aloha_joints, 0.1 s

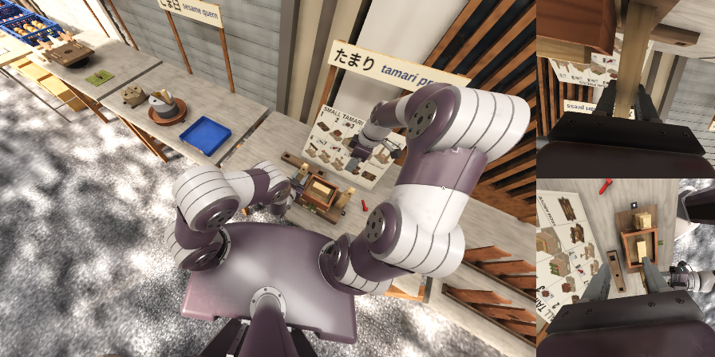R joints 11 10 29 96 0 46 -75, 424 -260 308, 0 0 -100, -90 43 0, 56. L joints -46 30 83 64 21 -73 -1, 434 -92 155, 87 -42 -25, 44 90 0, 33. Torso joints 813. Base. Camera 5 8 870, 48 6 -88, 13 -99 0
[-0.806, 0.517, 1.456, 1.121, 0.360, -1.275, -0.017, 0.35, 0.190, 0.170, 0.498, 1.671, -0.001, 0.805, -1.316, 0.60, 0.813, 0.000, 0.000, 0.000]

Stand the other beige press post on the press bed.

[-0.805, 0.548, 1.453, 1.099, 0.356, -1.273, -0.013, 0.25, 0.191, 0.172, 0.497, 1.669, 0.000, 0.808, -1.317, 0.60, 0.812, 0.000, 0.000, 0.000]
